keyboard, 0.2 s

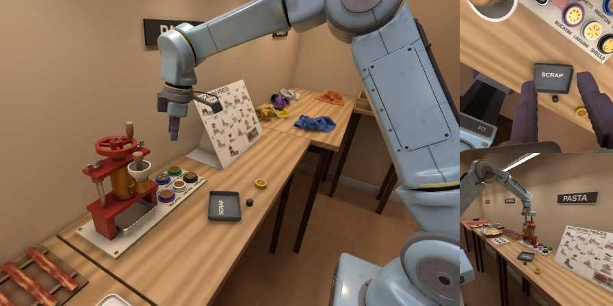R -118 255 537, -12 99 -4, -30 0 95, 36. Base. Camera 528, 3 48 87, 100 -7 0

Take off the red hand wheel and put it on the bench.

> a38 r27 s11
